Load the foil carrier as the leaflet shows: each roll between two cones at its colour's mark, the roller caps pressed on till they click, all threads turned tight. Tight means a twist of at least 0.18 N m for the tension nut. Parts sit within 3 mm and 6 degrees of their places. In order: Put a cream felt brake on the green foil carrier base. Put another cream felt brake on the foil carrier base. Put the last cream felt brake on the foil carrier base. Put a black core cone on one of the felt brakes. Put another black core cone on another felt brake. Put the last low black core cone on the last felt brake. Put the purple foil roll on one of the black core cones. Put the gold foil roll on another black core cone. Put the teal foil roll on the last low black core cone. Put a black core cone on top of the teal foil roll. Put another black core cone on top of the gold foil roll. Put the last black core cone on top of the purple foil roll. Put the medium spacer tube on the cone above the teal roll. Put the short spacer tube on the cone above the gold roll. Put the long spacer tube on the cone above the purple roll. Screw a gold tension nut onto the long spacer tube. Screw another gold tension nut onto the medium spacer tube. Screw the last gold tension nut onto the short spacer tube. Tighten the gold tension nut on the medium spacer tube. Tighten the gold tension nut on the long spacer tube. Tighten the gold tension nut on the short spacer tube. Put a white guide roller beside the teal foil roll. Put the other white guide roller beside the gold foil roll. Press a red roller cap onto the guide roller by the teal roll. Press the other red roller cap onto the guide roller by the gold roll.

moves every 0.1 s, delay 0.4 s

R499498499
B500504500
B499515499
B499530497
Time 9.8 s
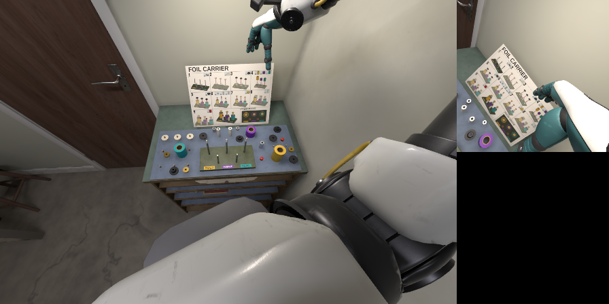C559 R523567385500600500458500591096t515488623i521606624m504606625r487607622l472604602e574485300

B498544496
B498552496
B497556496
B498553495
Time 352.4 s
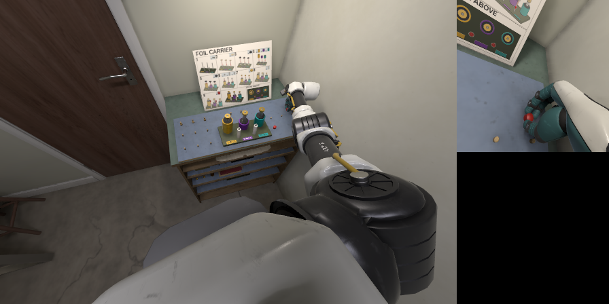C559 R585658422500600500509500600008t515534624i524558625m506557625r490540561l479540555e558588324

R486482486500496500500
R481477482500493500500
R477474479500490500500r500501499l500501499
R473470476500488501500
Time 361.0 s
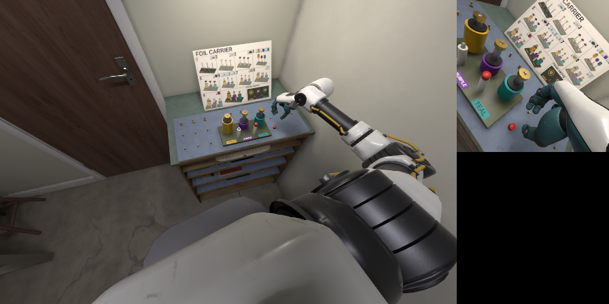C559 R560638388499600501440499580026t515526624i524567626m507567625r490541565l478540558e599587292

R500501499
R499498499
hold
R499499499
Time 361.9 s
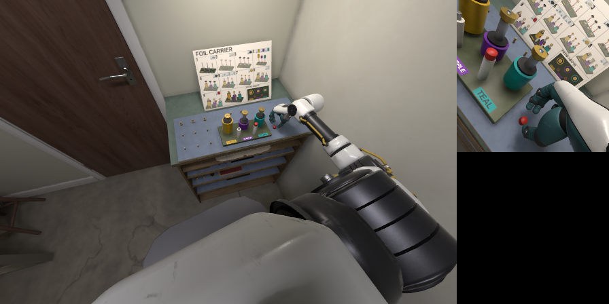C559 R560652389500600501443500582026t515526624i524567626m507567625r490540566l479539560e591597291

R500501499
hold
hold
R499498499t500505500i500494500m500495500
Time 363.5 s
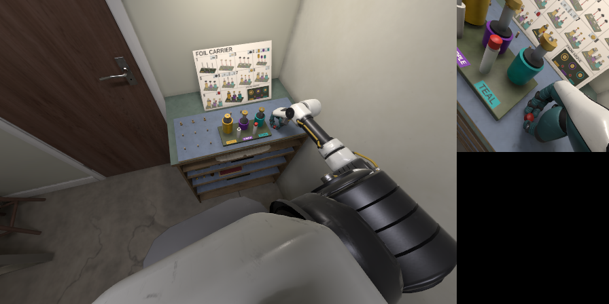C559 R561658389500600500443500582009t515534624i524558625m507559625r490540565l478539559e588601291

R499497499r500500497l500500498
R499493499
R499486499t502510497r500501497l500501498
R499476499500499500500
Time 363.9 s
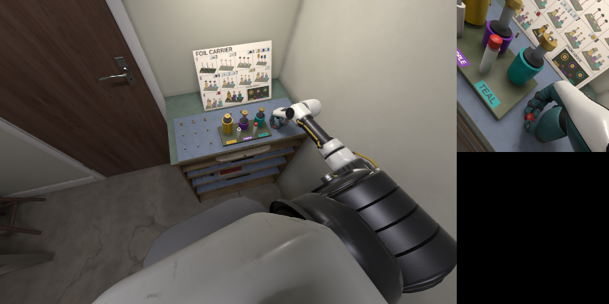C559 R561658389500600500443500582008t515535624i524557626m506559625r490540561l479540555e588601291

R499465499500498500500
R497454499500498500500r500501498l500501498
R494448498499497500500
R488445496499497500500
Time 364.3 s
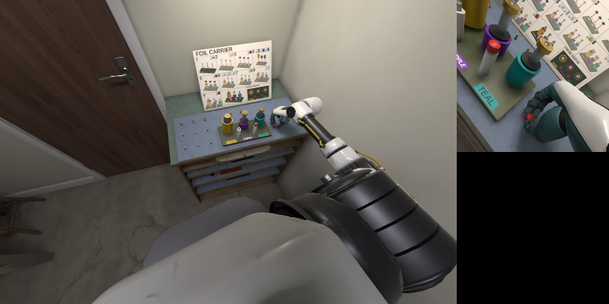C559 R561655388500600500443500582008t515535624i524557626m506558625r490541558l478541553e590599291

R482447493500497500500r500502499
R473454490500497500500
R465463488500497500500
R456474485500497501500
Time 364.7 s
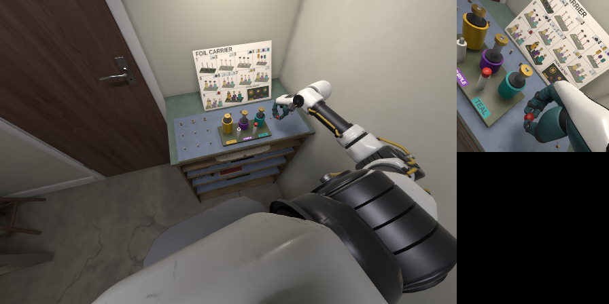C559 R559636388500600500440500580008t515535624i524557626m506558625r490541556l478542551e598588293

R451485484500496500500
R447496483499496500500
R446504483499497500500
R448512482500497500500
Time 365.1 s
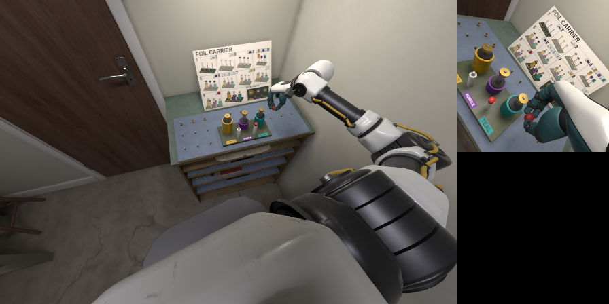C559 R548619384500600501437500578008t515535624i524557626m506558625r490543556l478542551e602577296

R452519483500497500500
R460526485500497500500
R469530489500497500500
R483528493
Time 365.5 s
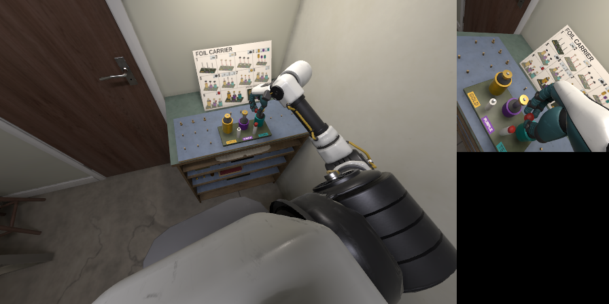C559 R527618377500600500433500575008t515535624i524557626m506558625r490543556l478542551e584600298

R493520497
R498511499
R499503499500499500500
R499499499
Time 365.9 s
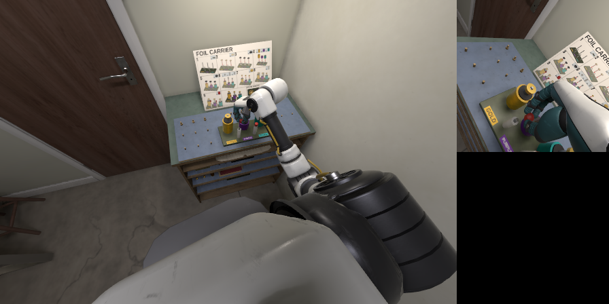C559 R512630372500600500430500572008t515535624i524557626m506558625r490543556l478542551e560617292

hold
R499499499
R500501498
R501503497
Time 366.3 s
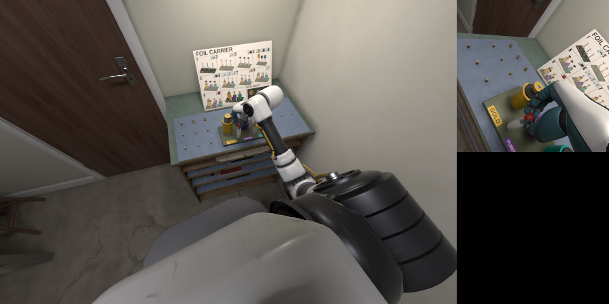C559 R511634372500600500430500571008t515535624i524557626m506558625r490543556l478542551e557619290

R501502497
R500500498t501510497i498493497m500497499
R499501499
R499504499
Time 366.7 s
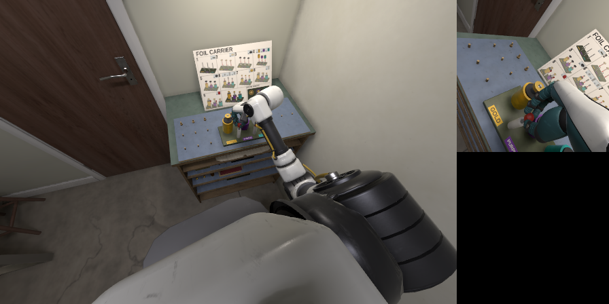C559 R512635372500600500430500571008t515535624i524557626m506558625r490543556l478542551e557619289

R499505499501500501500
R499503499
hold
hold
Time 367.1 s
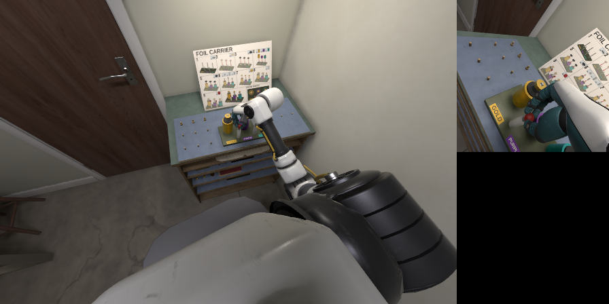C559 R512636371500600500429500571008t514535624i524557625m506559625r490543556l478542551e558619288

hold
R499500499t503517494i498490497m500493497r499500501l500500501
Rt504526489i497486494m499489494
R499500499501500501500t504526489
Rt504526489i496485494m499488495l501500500
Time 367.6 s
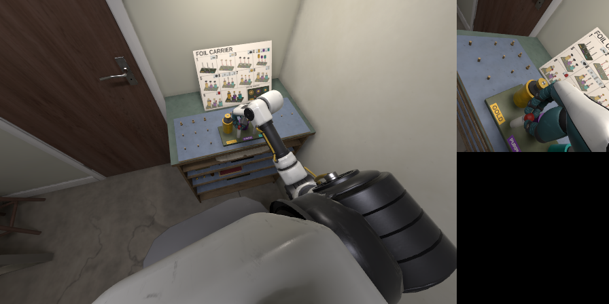C559 R512638371499600501430499571008t514535624i524557625m506559625r490543556l478542551e558620287

R499499499r500500499
R499500500
R499501500501500501500
R499502499501500502500
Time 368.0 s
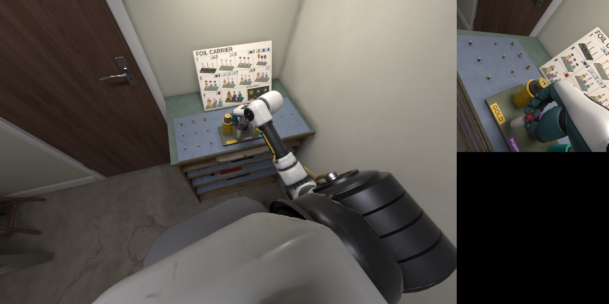C559 R512638371498600501430498571006t514536624i524556625m505558624r489543557l478542552e558620287

R500503499
R499504499
R499505499
R499505499
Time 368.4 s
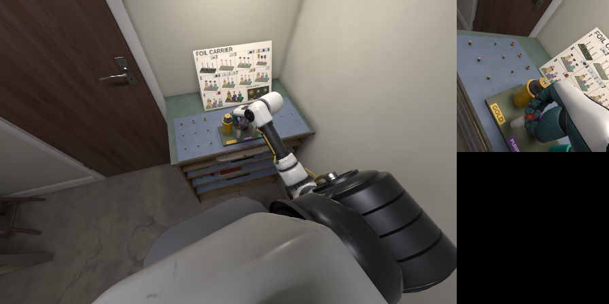C559 R512639371498600502430497571006t514536624i523557625m505557625r490543556l478542551e559620286

hold
hold
R499501500
R499498500499500499500
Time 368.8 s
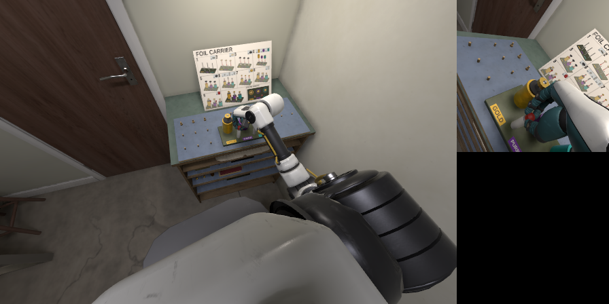C559 R511639372496600503430495571006t514536624i523557625m505557625r490543556l478542551e560620286

R499496500
R499496500499500498500
hold
hold
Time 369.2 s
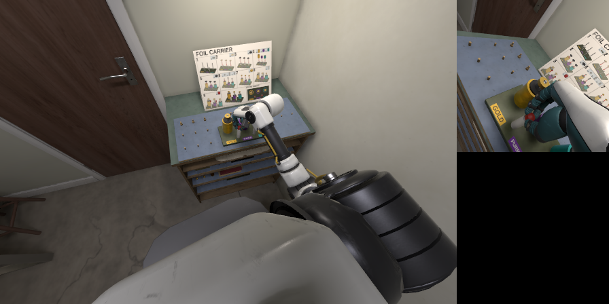C559 R512639372496600503430495571006t514536624i523557625m505558625r490543556l478542551e560620286

hold
R499496500t501513495i499492497m500494497
R499493499t500499500i500499500m500499500
R499486498t500498500i500502500m500502500
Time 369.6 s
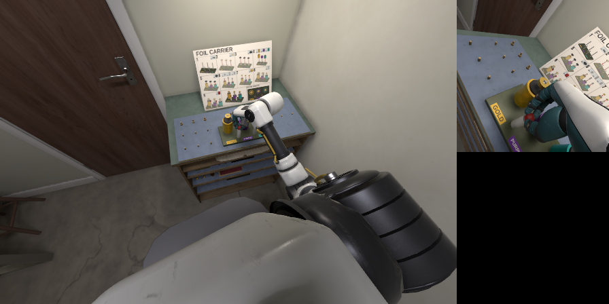C559 R512639371498600501429498571006t514536624i523557625m505558625r490543556l478542551e559620286

R500477495t500496500i500504500m500504500
R501468488t500490500i499512500m500511500r500499502l500499501
R502462482i500511500r500500504l500500503
R503458477t501494500m501507500r500499503l500499504
R504458474m501502500r500498506
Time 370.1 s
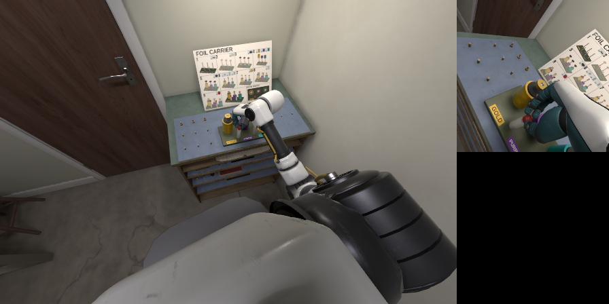C559 R512635371498600502430497571009t514534624i523558626m505559625r490543556l478542551e559620287

R503462474l501497504
R502469477r500500503l501498503
R501481483r500500502l501499503
R500491489r500500502
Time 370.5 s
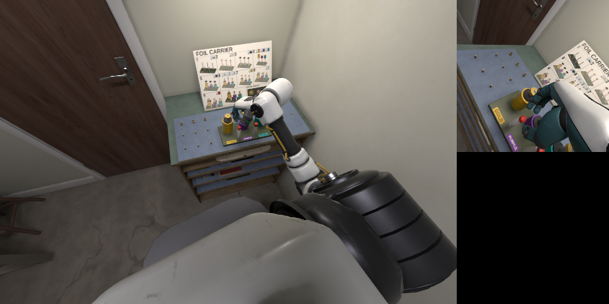C559 R513620364498600502430497571029t515525624i523569626m506569625r490542560l478541555e566616290

R499498495
R498499498l500500501
Rr500500501
hold
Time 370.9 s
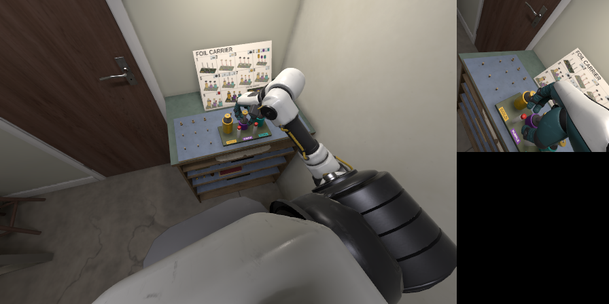C559 R514610355498600502430497571030t515525624i523569626m506569625r490541564l479539558e577609292

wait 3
R498499500
hold
R498499500
hold
hold
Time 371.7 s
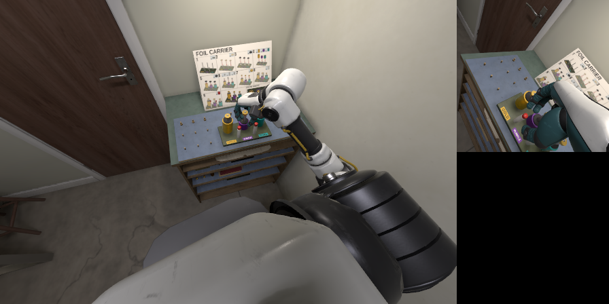C559 R514610355498600501429498571030t515525624i523569626m506569625r490540566l478539560e580607292

hold
hold
hold
hold
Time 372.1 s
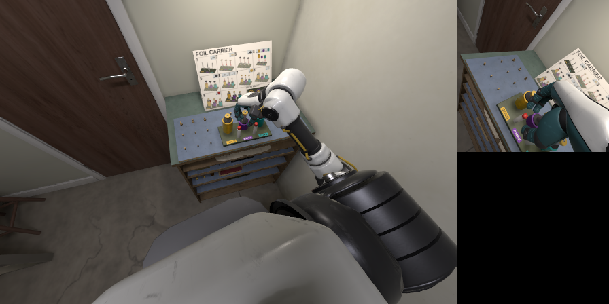C559 R514610355498600501429498571030t515525624i523569626m506569625r490540566l478539560e579608292

hold
hold
hold
hold
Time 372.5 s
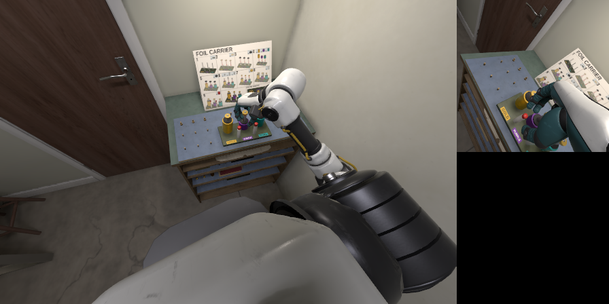C559 R514610355498600501429498571030t515525624i523569626m506569625r490540566l478539560e579608292

hold
hold
hold
hold
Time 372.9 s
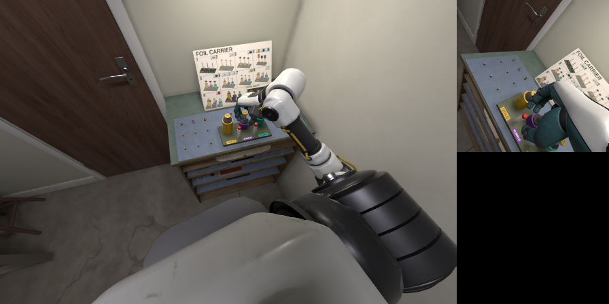C559 R514610355498600501429498571030t515525624i523569626m506569625r490540566l478539560e579608292

done
